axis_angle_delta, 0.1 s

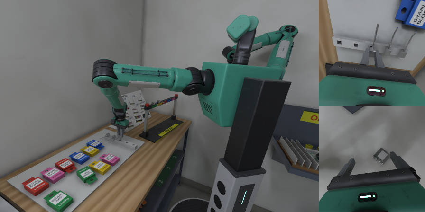R 362 -284 552, 25 -78 -57, 25 63 -74, 110. L 334 588 70, 1 -1 -100, 63 78 0, 17. Base. Camera -608 605 608, 91 -27 -31, -25 -96 9

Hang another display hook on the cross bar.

right position: 0.0 0.0 0.0; rotation: 0.50 -0.87 0.07 0.1
left position: 0.1 -0.2 3.0; rotation: -0.93 0.35 -0.05 0.1; gripper: 0.0
base: 0.0 0.0 0.0
